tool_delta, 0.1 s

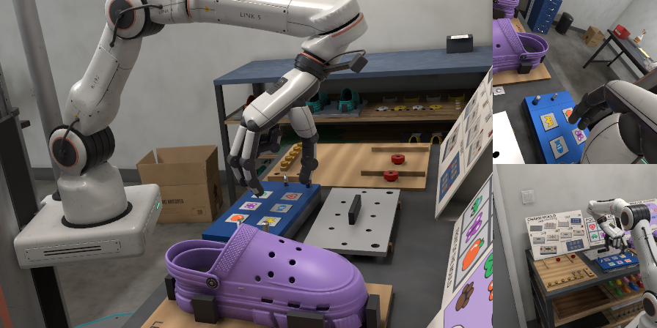R 24 333 899, 0 100 1, -97 0 -22, 69, tips 21 22 177, 34 112 178, 9 114 178, -14 57 94, -30 55 85. Base. Camera 1224, -4 31 95, 99 11 0

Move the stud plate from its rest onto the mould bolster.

R506489500500501473483t500509500i500488500m500488500r500500500l500500500 B500500500
